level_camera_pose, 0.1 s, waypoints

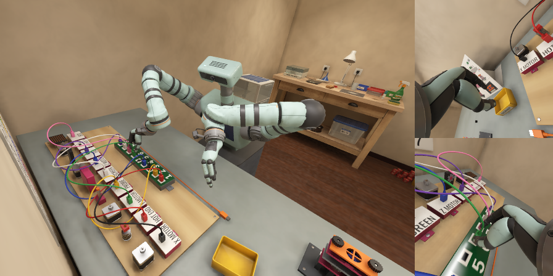R -265 490 671, -21 95 -23, -74 0 67, 13, tips 12 21 104, 12 57 105, 6 37 61. L 59 385 407, 25 90 -35, 28 28 92, 17, tips 13 -18 104, 13 -60 105, 5 -36 62. Base. Camera 565, 6 51 86, 99 -12 0
R434622418479595477426500567013t500500500i500500500m500500500 L515596352525590465528528592017t500500500i500500500m500500500 B500500500

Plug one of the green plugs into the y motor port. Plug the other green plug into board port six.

R434621417479595477426500567013i500499500m500499501 L515596352524590465527528592017t500499500
